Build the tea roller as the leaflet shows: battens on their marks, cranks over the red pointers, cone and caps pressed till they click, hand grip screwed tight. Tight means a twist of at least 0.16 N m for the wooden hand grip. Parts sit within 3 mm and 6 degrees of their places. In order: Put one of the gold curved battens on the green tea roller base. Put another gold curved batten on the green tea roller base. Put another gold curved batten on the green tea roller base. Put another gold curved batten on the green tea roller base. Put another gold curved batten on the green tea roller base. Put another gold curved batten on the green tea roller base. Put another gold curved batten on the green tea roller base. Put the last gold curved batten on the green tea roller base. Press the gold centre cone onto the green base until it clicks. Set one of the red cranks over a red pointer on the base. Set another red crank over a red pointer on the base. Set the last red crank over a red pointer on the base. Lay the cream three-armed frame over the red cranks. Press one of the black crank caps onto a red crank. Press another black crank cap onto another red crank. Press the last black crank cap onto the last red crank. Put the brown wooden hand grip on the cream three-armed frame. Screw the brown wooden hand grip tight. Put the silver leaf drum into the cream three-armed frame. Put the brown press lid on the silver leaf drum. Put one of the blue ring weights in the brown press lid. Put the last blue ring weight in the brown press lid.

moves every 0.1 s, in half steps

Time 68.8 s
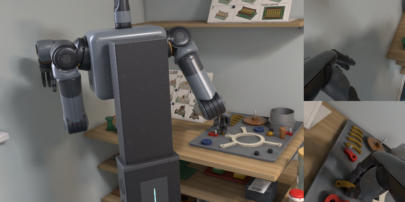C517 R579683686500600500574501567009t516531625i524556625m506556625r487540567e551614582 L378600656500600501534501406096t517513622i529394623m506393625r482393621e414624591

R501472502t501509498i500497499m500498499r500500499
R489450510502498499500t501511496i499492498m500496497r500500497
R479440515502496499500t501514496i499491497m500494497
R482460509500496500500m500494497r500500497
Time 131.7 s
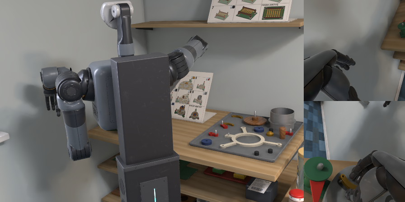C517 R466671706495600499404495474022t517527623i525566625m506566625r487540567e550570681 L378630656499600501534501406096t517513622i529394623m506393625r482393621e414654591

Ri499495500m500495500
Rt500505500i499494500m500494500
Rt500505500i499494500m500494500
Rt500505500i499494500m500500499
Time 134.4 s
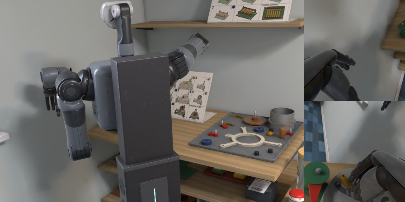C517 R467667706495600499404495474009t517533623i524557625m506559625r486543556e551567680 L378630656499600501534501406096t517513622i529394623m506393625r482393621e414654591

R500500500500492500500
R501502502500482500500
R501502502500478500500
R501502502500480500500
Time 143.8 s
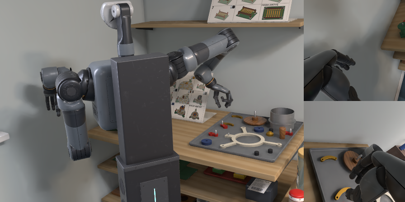C517 R591658724505600500600495507021t517528623i525566624m506566625r487540567e580560651 L378630656500600501534501406096t517513622i529394623m506393625r482393621e414654591

R579520540502440499500
R577524541503440501500
R579532545503440501500
R579538545501442502500
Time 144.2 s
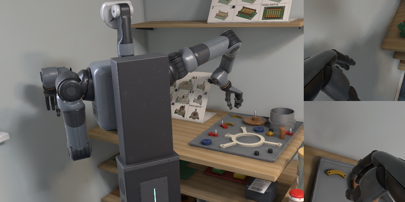C517 R608664733504600502587495549021t517528623i525566624m506566625r487540567e582562649 L378630656500600501534501406096t517513622i529394623m506393625r482393621e414654591

R568546541501450502500
R557550536504462500500
R538544526504478500500
R521536514
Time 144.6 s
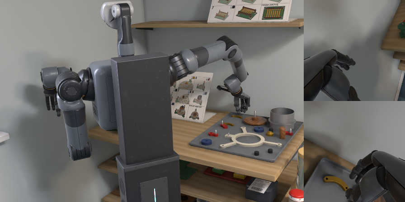C517 R618674739503600503573496568021t517528623i525566624m506566625r487540567e579569655 L378630656500600501534501406096t517513622i529394623m506393625r482393621e414654591

R507520505504498498500
R501508502
hold
hold
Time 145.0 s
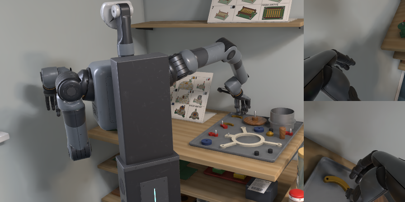C517 R619676740504600504573494568021t517528623i525566624m506566625r487540567e578572657 L378630656500600501534501406096t517513622i529394623m506393625r482393621e414654591

R496502509500498500500
R489506519499496503500
R487512522498494501500
R489516522500496500500
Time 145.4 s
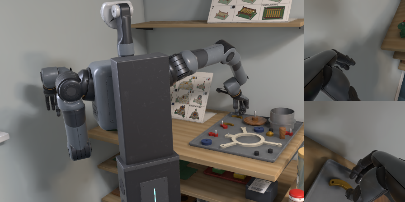C517 R616678744503600503571495571021t517528623i525566624m506566625r487540567e577574659 L378630656499600501534501406096t517513622i529394623m506393625r482393621e414654591

R492518515
R498518505
R500518500
R500514500
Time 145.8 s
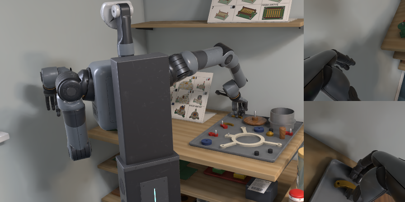C517 R616681745503600504571495571022t517528623i525566624m506566625r487540567e576578661 L378630656499600501534501406096t517513622i529394623m506393625r482393621e414654591

R499510498500498500500
hold
hold
R500506500t500498501
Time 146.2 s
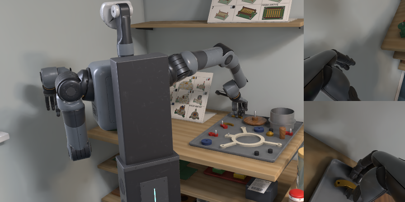C517 R616681745503600504570495571021t517529623i525566624m506566625r487540567e576578661 L378630656500600501534501406096t517513622i529394623m506393625r482393621e414654591

R499504498t500500501i500498500m500497500
Rt500503501i500496500m500495500
R499504498t500504500m500495500
Rt500505500i500496500m500495500
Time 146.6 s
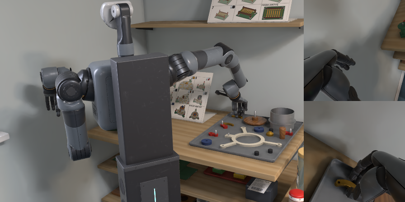C517 R615681745503600504570495571014t517531624i525562624m506561625r487540567e576578661 L378630656500600501534501406096t517513622i529394623m506393625r482393621e414654591

Rt500505500i500496500m500495500
Rt500505500i500496500m500495500
Rt500507499i500496500m500499499
Rt500503499i500495500
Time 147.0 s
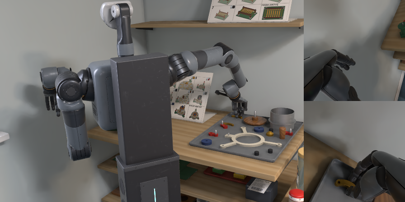C517 R615681745503600504570495571010t516532624i524558625m506558625r487540567e576578661 L378630656500600501534501406096t517513622i529394623m506393625r482393621e414654591

Ri500495500
Rt501507498i500499499m500497499
Rt501512497i500498498m500495499r500500498
Rt502517495i500496497m500494498r500500497
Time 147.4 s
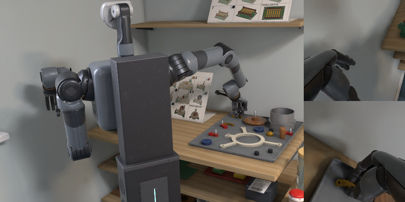C517 R615681745503600504570495571008t516533624i524558624m506557624r487540566e576578661 L378630656500600501534501406096t517513622i529394623m506393625r482393621e414654591

R503504501
Rt502514496r500500497
R502502499i500494499r500500497
R498490496
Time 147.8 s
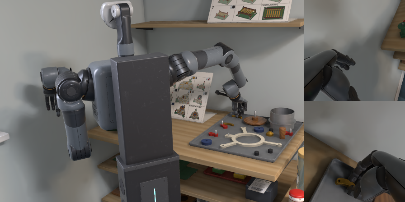C517 R615681745503600504570495571007t517534624i525558625m506557624r487540562e576578661 L378630656500600501534501406096t517513622i529394623m506393625r482393621e414654591

R492476493t501513496m500494498r500500497
R472466481500504500500e513460478
R455468469499508498500e517460471
R469476480i499493497r500501498e510472479
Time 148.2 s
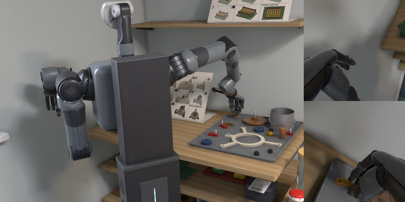C517 R609675740504600504572495569007t517535624i524558625m506557625r487540559e579570657 L378630656499600501534501406096t517513622i529394623m506393625r482393621e414654591

R488490495
hold
Rm500493497r500501498
R493498495i500498500m500497499
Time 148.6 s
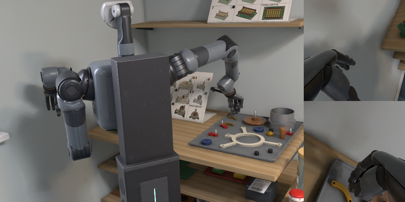C517 R609674740504600503572495569000t517543621i524554623m506552623r487542557e579569656 L378630656499600501534501406096t517513622i529394623m506393625r482393621e414653591

R461490473500508500500t501505498m500499499r500501499
R432480454500516500500t500495502i500502501m500501502r500498510
R415476447500520500500t500498502i500498501m500499502
R410476447500522500500
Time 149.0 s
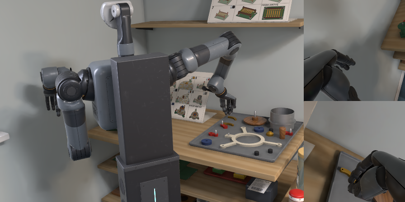C517 R594670731504600504580495560000t517540623i524554625m506552625r487540565e582564650 L378630656499600501534501406096t517513622i529394623m506393625r482393621e414653591

R407480451499522498500t500502501i500496500
R407484454497522499500t500503499i500498499m500498499
R404486457497524499500t501508498i500496499m500496498r500501498
R402486458497526499500t501512496i499494498m500494497r500500497
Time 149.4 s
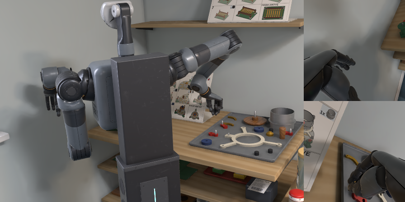C517 R574667721505600503589495545000t517542623i524553625m506550624r487541566e582562648 L378630656499600501534501406096t517513622i529394623m506393625r482393621e414653591

R401486461498524501500r500500497
R401488465498524501500r500500497e474500542
R400490468499526498500t501509497m500497498r500500497e462500558
R398490471499526498500r500500497
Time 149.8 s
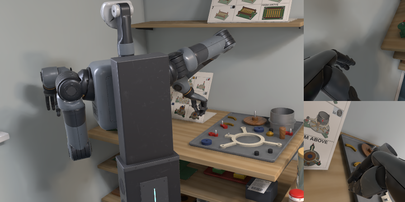C517 R552664713505600502596495527000t517543623i524553625m506550624r487540562e577562657 L378630656499600501534501406096t517513622i529394623m506393625r482393621e414653591

R398490476497524499500r500500497
R397490479497524499500m500496498r500500497
R396492481497524499500r500501498
R395494484500524500500r500501498
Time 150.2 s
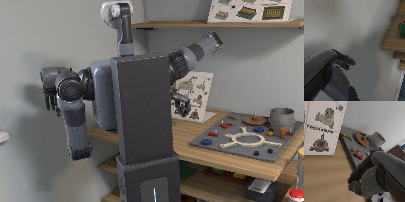C517 R529662709505600501599495509000t517543623i524553625m506550624r487541558e565565670 L378630656499600501534501406096t517513622i529394623m506393625r482393621e414653591

R395496489500524500500r500501499
R397496492498524501500r500501499
R398496494498522501500r500501499e420520546
R396498495500522500500
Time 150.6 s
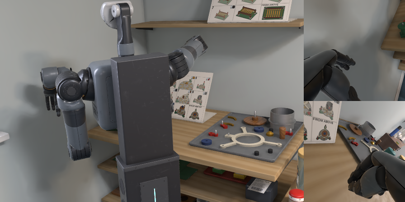C517 R506661707505600499599495491000t517543623i524553625m506550624r487542557e549569681 L378630656499600501534501406096t517513622i529394623m506393625r482393621e414654591

R395498497500522500500
R396500499500522500500
R397502501500520500500
R397504501500520500500
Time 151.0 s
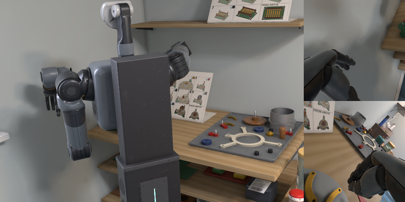C517 R483662706505600498596494474000t517543623i524553625m506550624r486542557e530576687 L378630656499600501534501406096t517513622i529394623m506393625r482393621e414654591

R396504504500520500500
R399506505501518502500
R410512504503514501500
R423514503503512501500
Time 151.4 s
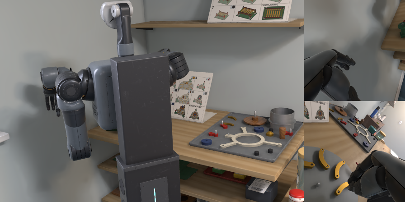C517 R462664707505600498592494462000t517543623i524553625m506550624r486542557e510583688 L378630656499600501534501406096t517513622i529394623m506393625r482393621e414654591

R445518503501508502500
R468518503501504502500
R487512502
hold
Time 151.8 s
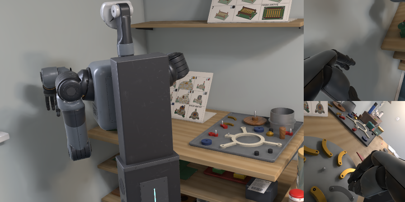C517 R455666707505600497591495459000t517543623i524553625m506550624r486542557e501588686 L378630656499600501534501406096t517513622i529394623m506393625r482393621e414654591

R501500502
hold
hold
hold
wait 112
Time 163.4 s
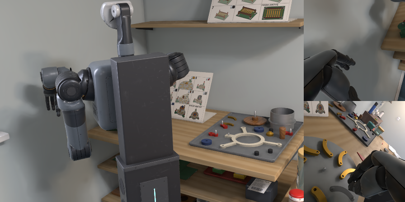C517 R455666707504600498591495459000t517543623i524553625m506550624r486542557e502587686 L378630656499600501534501406096t517513622i529394623m506393625r482393621e414654591

R510490502
R522482504500498500500m500497498
R544480507500494500500t501503498i500499499m500501499r500499502e537466510
R564482510500492500500t500493500i501507500m500510500r500498506e547454512
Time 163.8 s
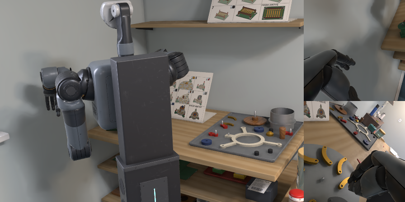C517 R462663709504600498592495462000t517542623i524553625m506551624r487542558e507583687 L378630656500600501534501406096t517513622i529394623m506393625r482393621e414653591

R582484514500488500500t500486500i501512500m500515501r500498507
R594490517500484500500t500486501i501511500m500514501r500498507
R599492519499482498500i501508500m500508501r500500505
R599496519497480499500
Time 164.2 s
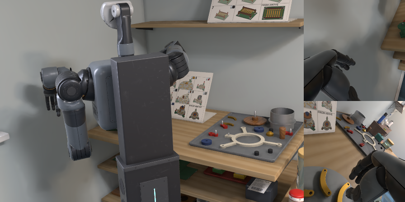C517 R483661713505600499596495474021t517529624i525565625m506566625r487540566e523575688 L378630656500600501534501406096t517513622i529394623m506393625r482393621e414653591

R599496519498480501500
R599498519500480500500
R599500519500480500500
R599502519499480498500
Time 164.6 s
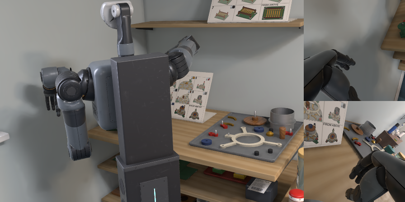C517 R505661717504600500599496489022t517528624i525566625m506566625r487540567e540569685 L378630656500600501534501406096t517513622i529394623m506393625r482393621e414653591

R599502519499480498500
R599504519500480500500
R599504519500480500500
R599504519500480500500
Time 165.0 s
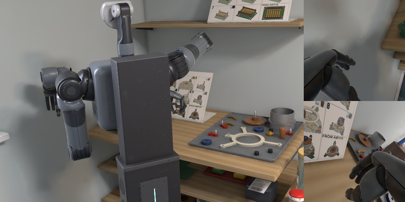C517 R527662722505600500600495505022t517528624i525566625m506566625r487540567e555566677 L378630656500600501534501406096t517513622i529394623m506393625r482393621e414653591

R599506519500480500500
R599508519500480500500
R598508520503478501500
R598508520503478501500
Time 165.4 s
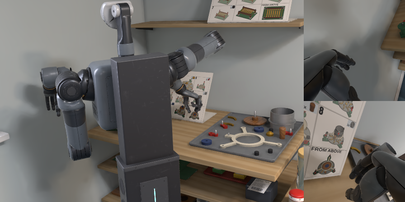C517 R549663726505600501598495522022t517528624i525566625m506566625r487540567e568564668 L378630656500600501534501406096t517513622i529394623m506393625r482393621e414653591

R599510519500480500500
R599510519500480500500
R599510519502480499500
R599512519502480499500
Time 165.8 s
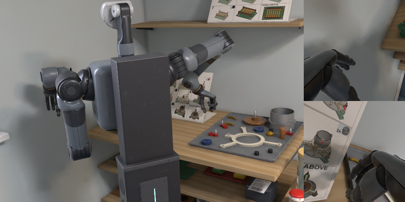C517 R572666731505600502593495537022t517528624i525566625m506566625r487540567e576563659 L378630656500600501534501406096t517513622i529394623m506393625r482393621e414653591

R598514520501480502500
R599516519501480502500
R598518520503480501500
R595520519503480501500e502504499
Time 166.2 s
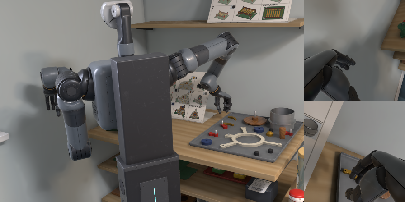C517 R593669735504600503586495551022t517528624i525566625m506566625r487540567e579565654 L378630656500600501534501406096t517513622i529394623m506393625r482393621e414653591

R585522517502484499500e497510508
R569522516502488499500e496518513
R548526511501492502500
R527524509501496502500
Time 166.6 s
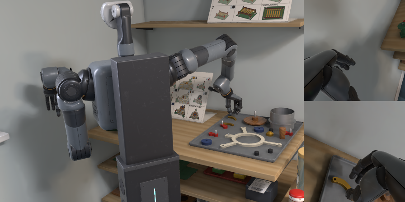C517 R607675738504600503581495558022t517528624i525566625m506566625r487540567e579568656 L378630656499600501534501406096t517513622i529394623m506393625r482393621e414654591

R513514503
R503504501502500499500
hold
hold
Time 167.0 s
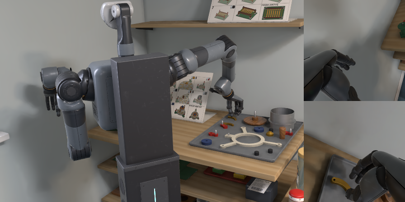C517 R608676738504600503581495558022t517528624i525566625m506566625r487540567e578569657 L378630656499600501534501406096t517513622i529394623m506393625r482393621e414654591

R496502509500496500500
R493508517500494500500
R492512520500494500500
R492516520500494500500
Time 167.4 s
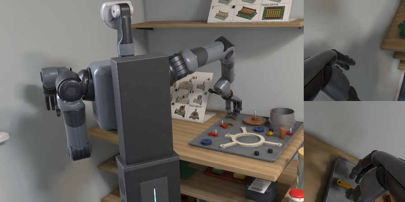C517 R606678741504600503579495562022t517528624i525566625m506566625r487540567e577571659 L378630656499600501534501406096t517513622i529394623m506393625r482393621e414654591

R496518513500496500500
R497518504
R502516499
R500512500
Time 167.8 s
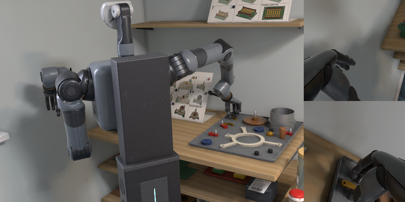C517 R606681743504600504578495563022t517528624i525566625m506566625r487540567e575573662 L378630656500600501534501406096t517513622i529394623m506393625r482393621e414654591

hold
R502510499
R503510501
hold
hold
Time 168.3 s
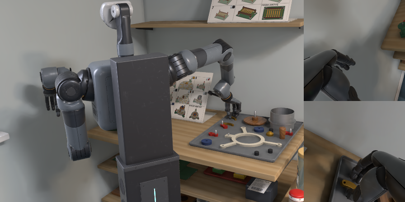C517 R606681743503600504578495562021t517528623i525566625m506566625r487540567e575574662 L378630656500600501534501406096t517513622i529394623m506393625r482393621e414654591

R500508500
R499508498t500503500i500497500m500497500
Rt500505500i500495500m500495500
R500506500m500495500
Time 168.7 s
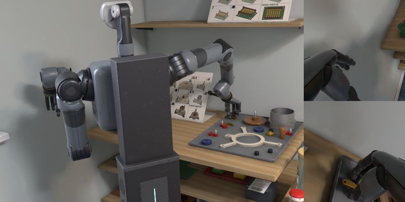C517 R605681742503600504578495563016t516530624i525563625m506562625r487540567e575573662 L378630656500600501534501406096t517513622i529394623m506393625r482393621e414654591

Rt500504500i500495500m500494500
Rt501505500i500495500m500495500
Rt501506500i500495500m500499500
Rt501507500i499494500
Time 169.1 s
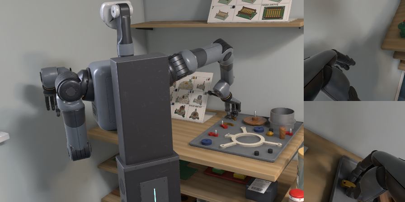C517 R605681742504600504578495563010t516531624i524558625m506559625r487540567e575573662 L378630656500600501534501406096t517513622i529394623m506393625r482393621e414654591

Rt501508500i499494500
Rt501505498i500498499m500499499
Rt502510497i500496498m500496499r500500499
Rt502516495i500494497m500493498r500500497
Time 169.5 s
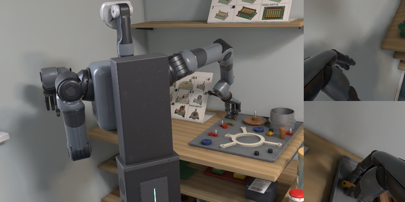C517 R605681742503600504578495563008t516532624i524556625m506557624r487540566e575573662 L378630656500600501534501406096t517513622i529394623m506393625r482393621e414654591

Rt503519494i499492497m500493497
Rt503519494r500500497
Rr500500497
Rr500500497
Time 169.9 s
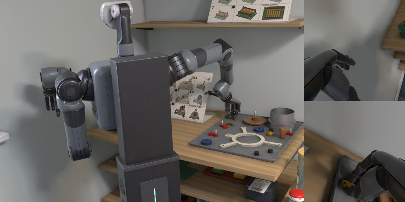C517 R605681742503600503578495563006t516533624i524556625m506556624r487540562e575573662 L378630656500600501534501406096t517513622i529394623m506393625r482393621e414654591

R504502500r500500497
R504496500r500500497
R503492501
R500486500i499491497r500501497
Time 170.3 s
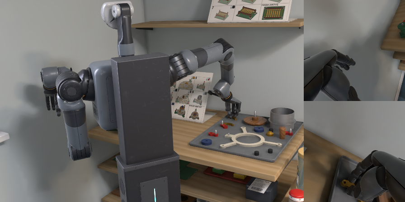C517 R606680742504600503578495563006t516534624i524556625m506557624r487541559e576573661 L378630656499600501534501406096t517513622i529394623m506393625r482393621e414654591

R498482501
R498482501
R500488500r500501499
hold
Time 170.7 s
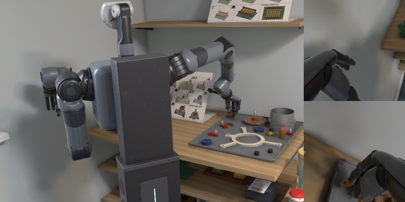C517 R606677742504600504578495562006t516534624i524556625m506557624r487542557e576571660 L378630656499600501534501406096t517513622i529394623m506393625r482393621e414654591

hold
hold
R491488496
R480478488
R466474477500504500500
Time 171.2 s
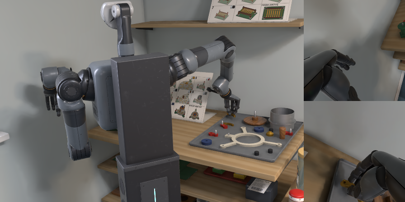C517 R604675741504600504578495562006t516534624i524556625m506557624r486542557e577569658 L378630656499600501534501406096t517513622i529394623m506393625r482393621e414654591

R447474467500506500500
R430474460499510498500
R418476454497514499500
R411480453498514501500
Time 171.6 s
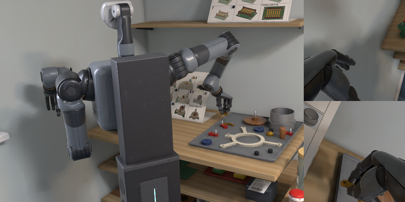C517 R589669733504600503582494556006t516534624i524556625m506557624r486542557e580564652 L378630656499600501534501406096t517513622i529394623m506393625r482393621e414654591

R408482453498516501500
R406484456499518498500
R407486458497518499500e489492517
R404486462498516501500e481494528
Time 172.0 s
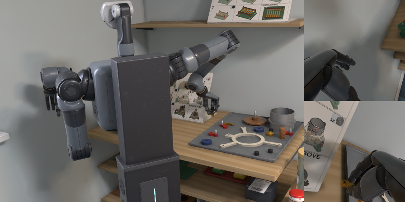C517 R569666723505600503589494546006t516534624i524556625m506557624r486542557e580562652 L378630656499600501534501406096t517513622i529394623m506393625r482393621e414654591

R401488465497518499500
R400490468497518499500
R402490471497518499500t502514495i499491496m500494497r500501500
R401492474497518499500t501509497i500497499m500492497
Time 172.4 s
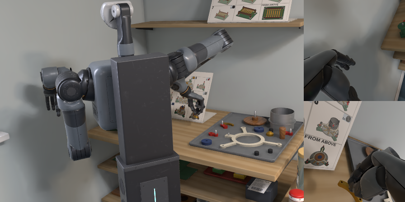C517 R548663716505600502594495533000t517544621i524551623m506553622r486542557e574562660 L378630656499600501534501406096t517513622i529394623m506393625r482393621e414654591

R399494478500518500500m500497499
R399494482500518500500
R400494484499518498500t500498502i500499501m500499502r500497510
R400496488497518499500e425510556
